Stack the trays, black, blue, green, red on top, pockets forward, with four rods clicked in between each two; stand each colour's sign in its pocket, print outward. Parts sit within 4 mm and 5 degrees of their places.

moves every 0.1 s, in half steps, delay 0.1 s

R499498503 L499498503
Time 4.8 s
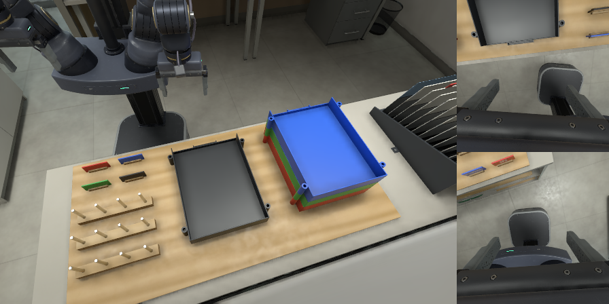C558 R367619388500600500400500493110e312551444 L470635383500600500400500493110e460554457

R499494503 L499492503
R499480503e500482500 L498478501e500482500
R498462501e500464500 L498462501e500464500
R498450501e500454500 L498450501e500454500
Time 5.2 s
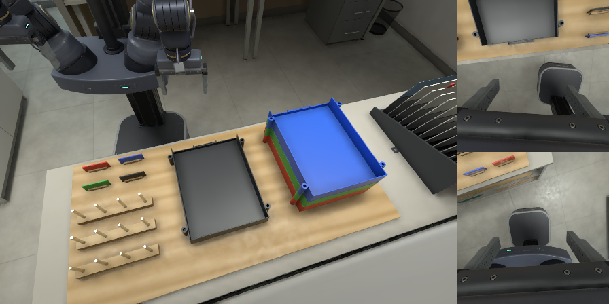C558 R367614388500600500400500493110e312547444 L470631383500600500400500493110e460551457

R498446504e500456500 L499446503e498456501
R499452503e500458500 L499450503e500458500
R498458501e500458500 L499458503e502458499
R498472501e501458497 L499472503e501460494
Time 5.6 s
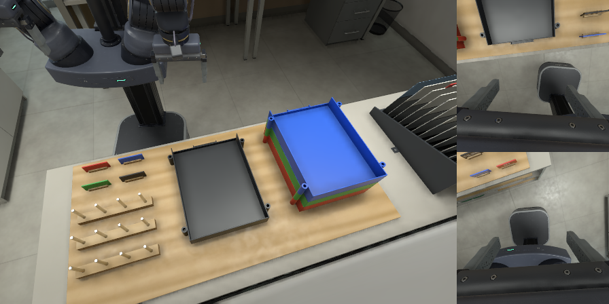C558 R367604388500600500400500493110e312538444 L470621383500600500400500493110e460541458

hold
hold
hold
hold
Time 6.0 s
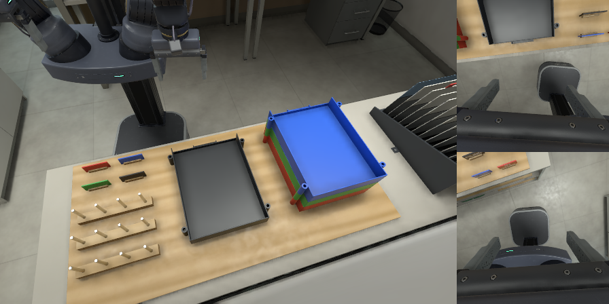C558 R367603388500600500400500493110e312535443 L470620383500600500400500493110e460538457

hold
B500501500
B502506502
B505515505
B509525508
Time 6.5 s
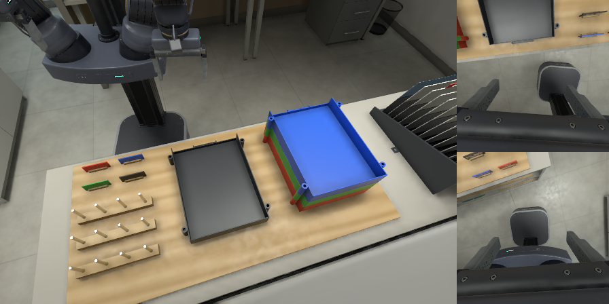C558 R368603388500600500400500492110e315535442 L472619383500600500400500492110e463539457

B512534510
B514543512
B516550515
B519557517
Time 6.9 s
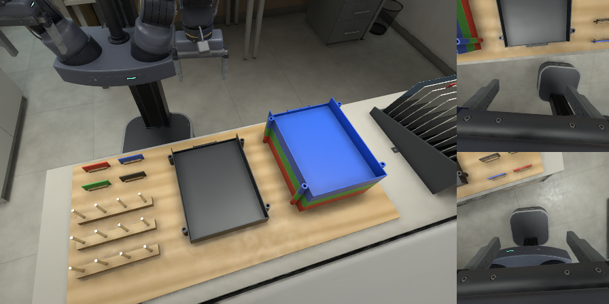C558 R387603384500600500401500489110e334535436 L490620382500600500401500489110e481539456

B520562519
B521564519
L498498504 B521567520
B521566520
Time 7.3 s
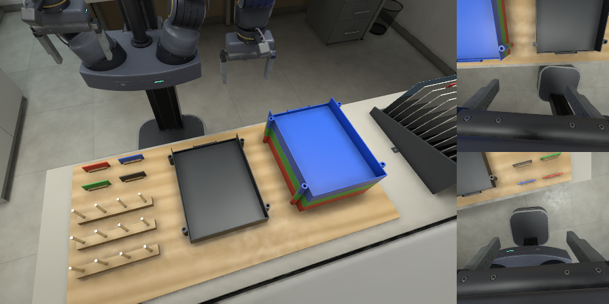C558 R420603378500600500401500484110e364535427 L523620382500600500401500484110e511539455

B521565520
B522565519
B520562518
B518556517
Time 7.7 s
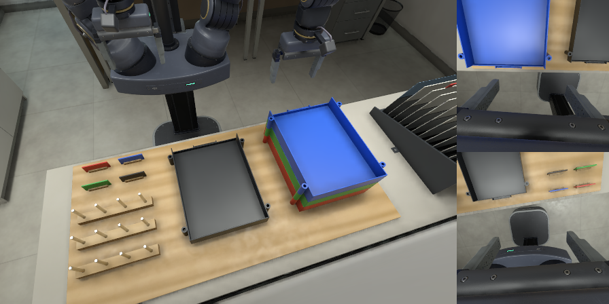C558 R450603375500600500402500479110e388535421 L553620383500600500402500479110e532539456

B516547515
B514541512
B510531509
B508524507
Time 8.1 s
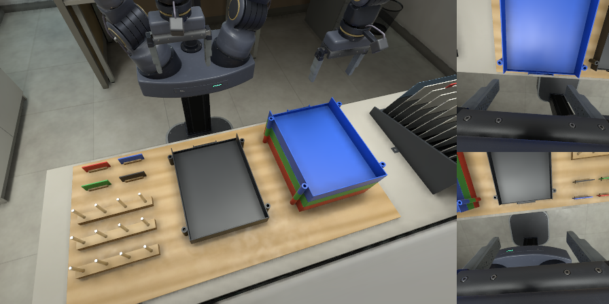C558 R477603373500600500403500475110e412535417 L579620386500600500403500475110e555538458

B505514504
hold
hold
hold
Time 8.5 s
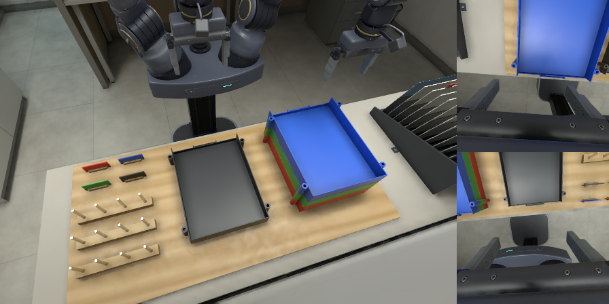C558 R485603372500600500404500473110e419535416 L587620387500600500404500473110e562538458

hold
hold
R491508482500500500460 L509508485497500499460
R479516461497500499460 L519518466493500497460
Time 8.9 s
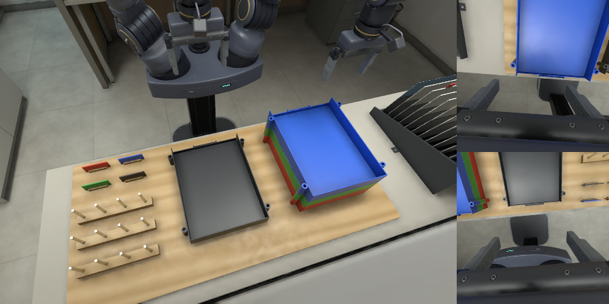C558 R485603372500600500404500473110e420535415 L587620387500600500404500473110e562539458

R473528436494502499460 L531532444488500496460
R469538423492502498500 L540542429481500496500
R465544413492502498500 L547550422474500493464
R462546412489502498460 L548552419470500491500
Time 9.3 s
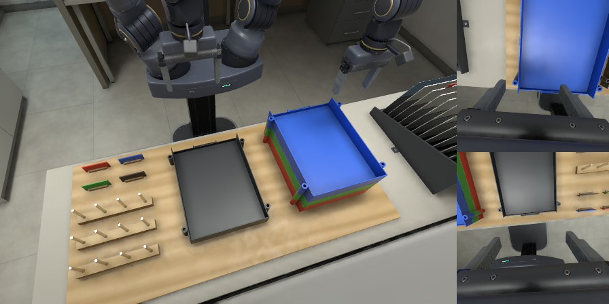C558 R480609360501600497403500474100e421536412 L593626376502600492404500473082e566541450

R460548409487504499460 L548554419467500490500
R464548411486504497460 L544552421468500492500
R463548410486504497460 L543552427471498492500
R465548409486502497500 L539550434477498494500
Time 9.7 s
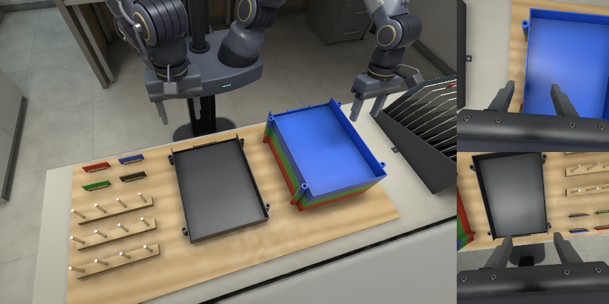C558 R473619341502599489403499476060e423539404 L603638359508596472404500473060e571547441

R464550411486504497500 L530542447482500495500
R465552413483504496500 L521534463
R465552413483504496500 L511526481494500499500
R465552413485504495500 L504520495
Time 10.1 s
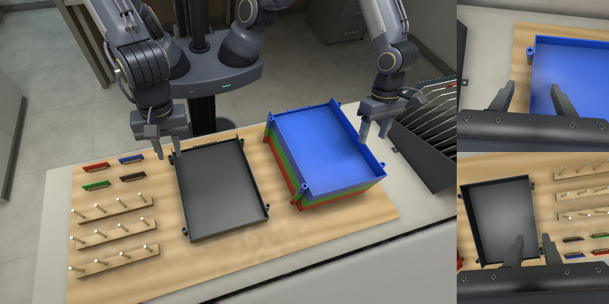C558 R465631319504598478402499479030e425545393 L611648347511591460404500473060e577555432

R466554415486504497500 L498510501
R466556415486504497500
R466560415486502497500
R466560417486502497500
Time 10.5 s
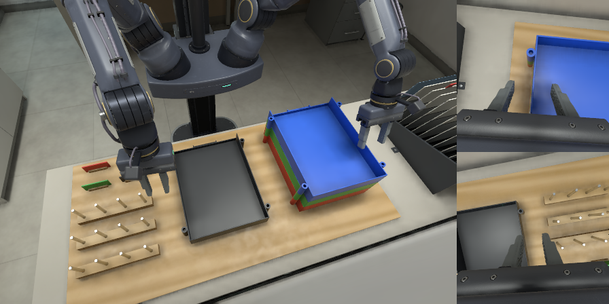C558 R458643300505595469402500482030e426554381 L611651347511591460404500473060e578555432

R468562421486504497500
R470564424489504498500
R474568434492502498500
R480568446492502498500
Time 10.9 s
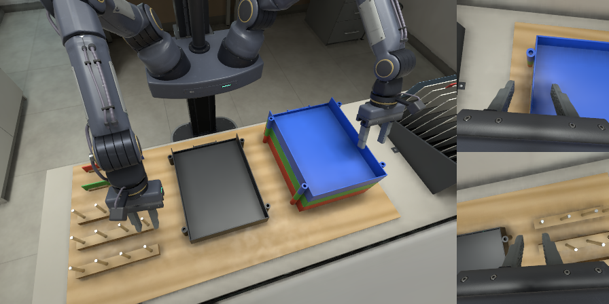C558 R452655285506592462401500484030e426563372 L611650347511591460404500473060e577555432

R488564467
R495556484
R498540497497500499500
R498526501
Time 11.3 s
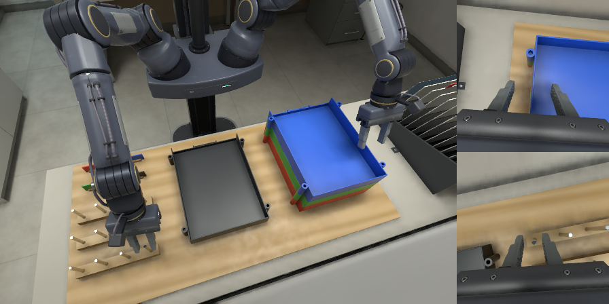C558 R449669276507591459401500484030e427574365 L611650347511591460404500473060e577555432

R499512503
hold
hold
hold
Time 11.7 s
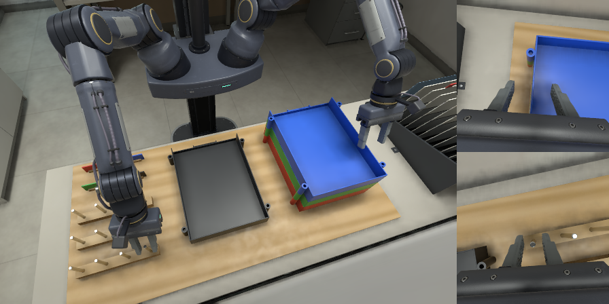C558 R449673276507591458401500484030e427576364 L611650347511591460404500473060e577555432

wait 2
R499496503 L498496504
R499494503
hold
R499498503
hold
R499500503500500500470
hold
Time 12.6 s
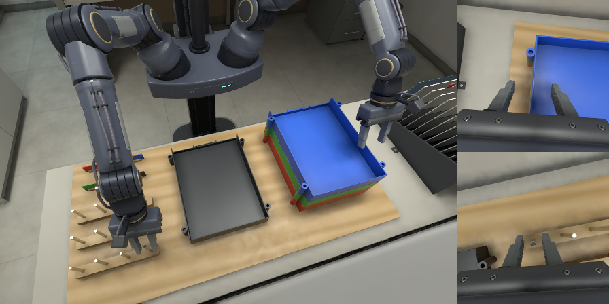C558 R449673277507591458401500484030e427576364 L611650347511591460404500473060e577555432

hold
hold
hold
hold
hold
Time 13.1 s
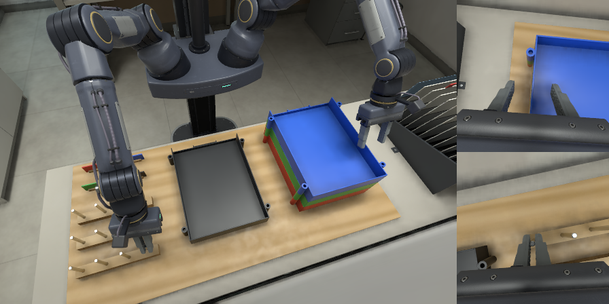C558 R449673277507591458401500484006e427576364 L611650347511591460404500473060e577555432

hold
R499494503
R499476503
R499452503
R502426503500498500500
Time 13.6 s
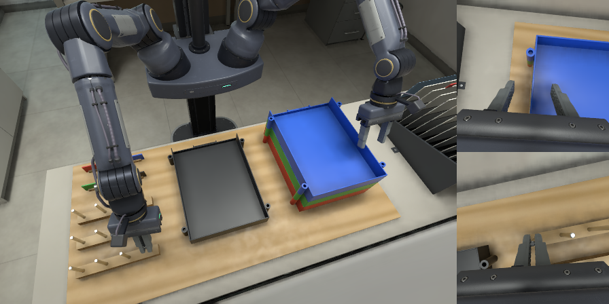C558 R449670277507591458401500484006e427575365 L611650347511591460404500473060e577555432

R509408503
R529410512500496500500
R556418521500492500500
R579442530500490500500
